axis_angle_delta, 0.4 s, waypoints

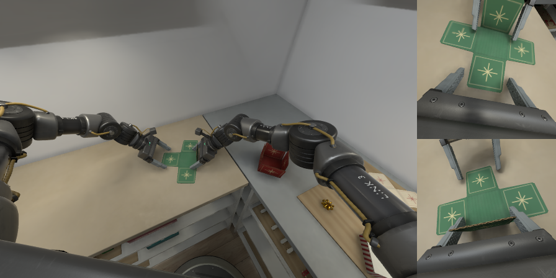R 566 145 817, -8 66 -74, 99 12 0, 99. L 550 277 816, 8 -66 -74, -99 -13 0, 96. Base. Camera 128 11 1422, 68 10 -73, 14 -99 0

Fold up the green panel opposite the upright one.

right position: 0.0 0.0 -0.4; rotation: -0.38 0.92 -0.07 0.5; gripper: 9.9
left position: 0.1 0.1 -0.1; rotation: -0.03 -0.36 -0.93 0.4; gripper: 6.6
